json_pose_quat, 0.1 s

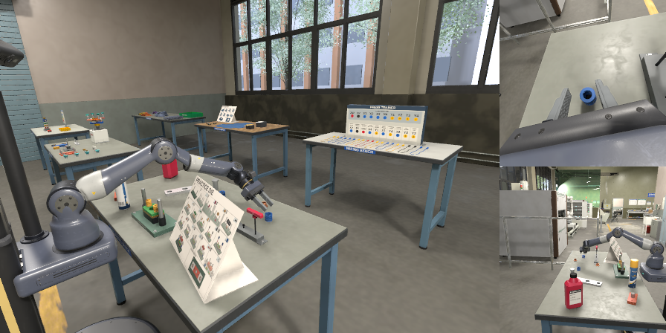R 740 -316 69, 21 -76 -62, -97 -26 0, 48. Base. Camera -31 -1090 580, 63 72 -29, 75 -67 -4
{"arm": {"position": [0.740, -0.316, 0.069], "rotation": [0.264, 0.715, -0.547, 0.345], "gripper": 0.048}, "base": [0.000, 0.000, 0.000]}

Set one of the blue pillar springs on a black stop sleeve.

{"arm": {"position": [0.738, -0.317, 0.050]}}
